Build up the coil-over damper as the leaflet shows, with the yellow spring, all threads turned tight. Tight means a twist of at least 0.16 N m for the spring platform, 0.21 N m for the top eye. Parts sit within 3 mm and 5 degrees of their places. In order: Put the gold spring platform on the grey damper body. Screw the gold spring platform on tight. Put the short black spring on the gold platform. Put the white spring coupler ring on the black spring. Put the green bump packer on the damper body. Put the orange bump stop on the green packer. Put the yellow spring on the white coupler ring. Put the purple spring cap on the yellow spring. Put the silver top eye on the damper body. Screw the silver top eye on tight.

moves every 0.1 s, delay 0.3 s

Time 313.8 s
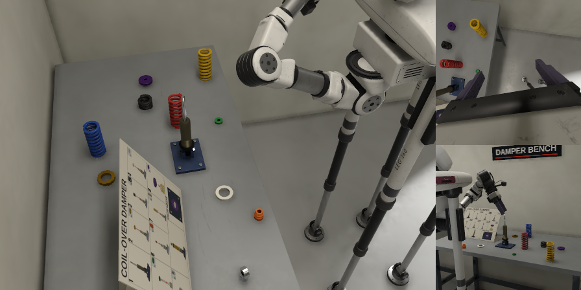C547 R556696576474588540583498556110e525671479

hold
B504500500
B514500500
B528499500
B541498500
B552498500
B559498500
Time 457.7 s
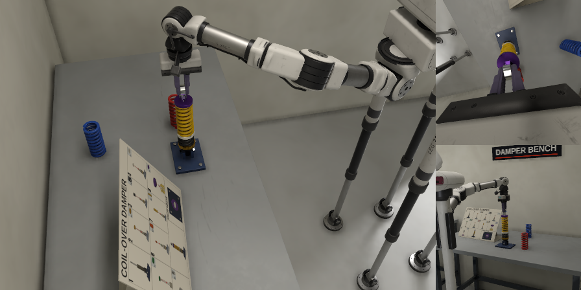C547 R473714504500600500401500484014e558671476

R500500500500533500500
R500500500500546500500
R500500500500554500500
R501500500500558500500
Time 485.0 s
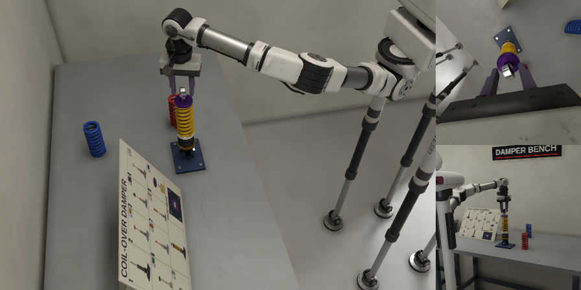C547 R473715504500600500400500502042e557673475

R500500500500500500463
hold
hold
hold
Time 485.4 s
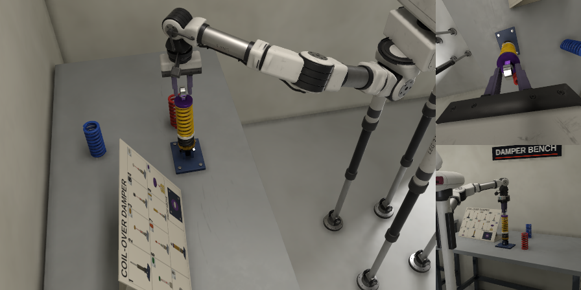C547 R473715504500600500401500484023e558673475

R500500500500503500500
R500500500500516500500
R500500500500531500500
R500500500500544500500
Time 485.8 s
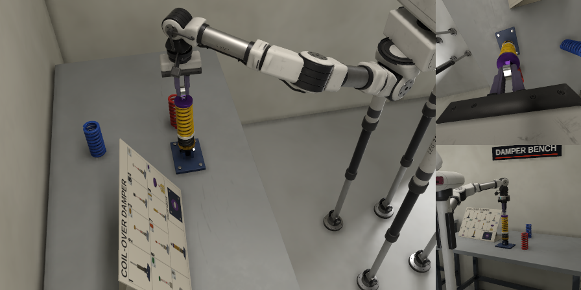C547 R473715504500600500401500484014e558673475

R500500500500551500500
R500500500500554500500
R500500500500555500500
R501500500500555500500
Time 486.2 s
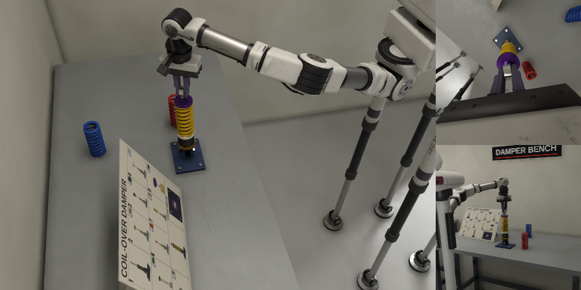C547 R473715504501600500406501534014e557674475

R501500500500555500500
R501500500500555500500
R501500500500555500500
R501500500500555500500
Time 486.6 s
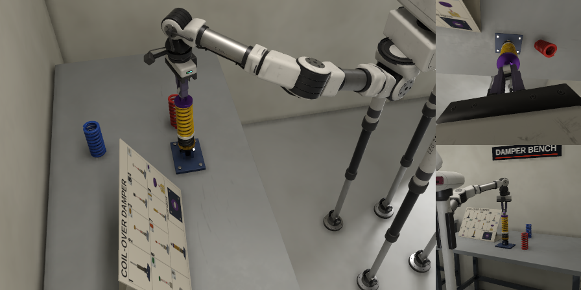C547 R473715504501600500460501592014e556676475

R501500500500555500500
R501500499500555500500
R501500499500554500500
R501500499500548500500
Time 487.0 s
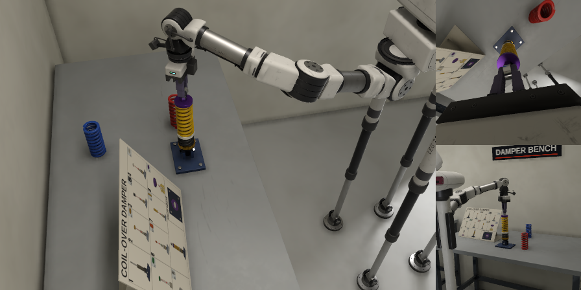C547 R473715504501600499540500592014e555679474

R501500499500541500500
R501500499500531500500
R501500499500521500500
R500500499500512500500
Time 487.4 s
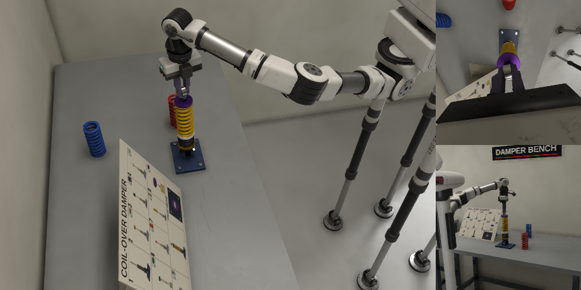C547 R473715504500600500591500542014e555680474

hold
hold
R500500499500505500500
R500500499500507500500
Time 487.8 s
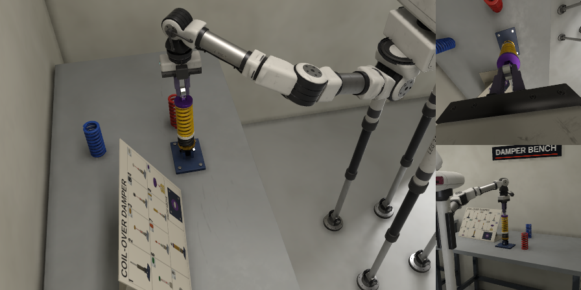C547 R473715504500600500598500518015e555681474

hold
R500500500500503500500
hold
hold
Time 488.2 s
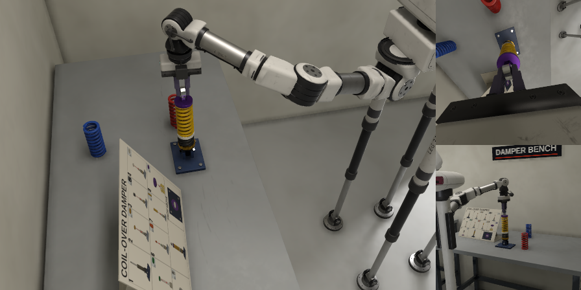C547 R473715504500600500599500513016e555681474

R500500500500502500534
hold
hold
hold
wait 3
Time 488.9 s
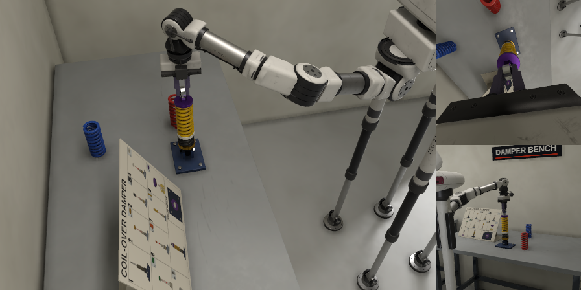C547 R473715504500600500599500512021e555681474

hold
R500496500
R500487500
R504479500
R510473501
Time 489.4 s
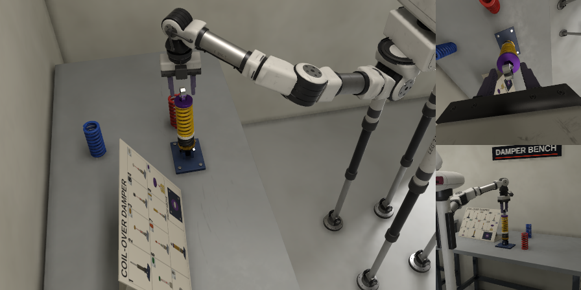C547 R473715504500600500599500511050e555681474

R522476502
R537485503
R546493503
R547495503
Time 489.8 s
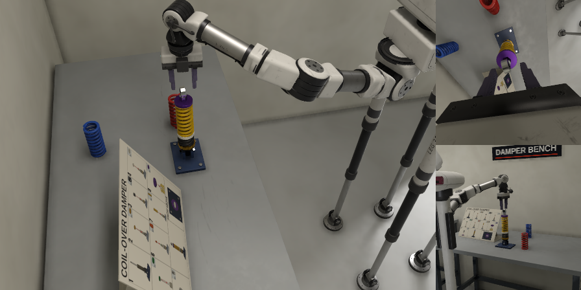C547 R475707504500600500599500511050e556677475

R540496503
R528497503
R516499502
R507500501
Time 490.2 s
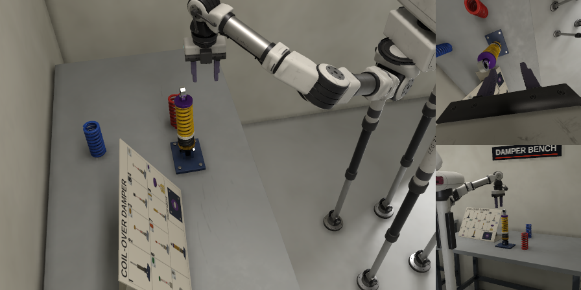C547 R492703506500600499599500511050e566674462

R502500500
hold
hold
hold
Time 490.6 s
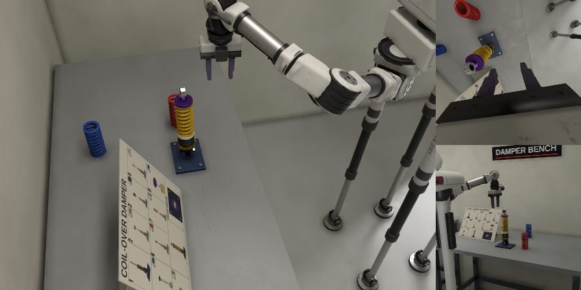C547 R501702506500600500599500511050e571673458

hold
hold
hold
hold
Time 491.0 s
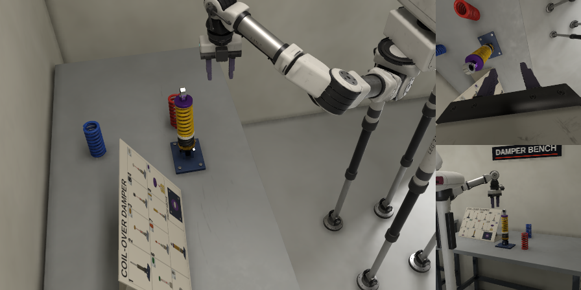C547 R501702506500600500599500511050e571673458

hold
hold
hold
hold
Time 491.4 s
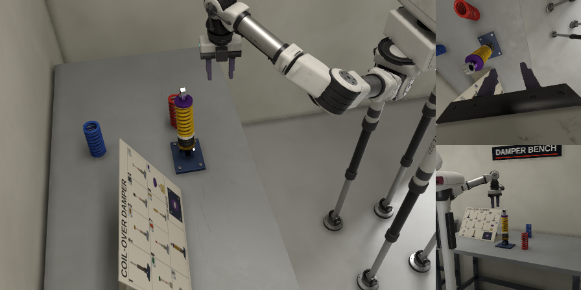C547 R501702506500600500599500511050e571673458

done
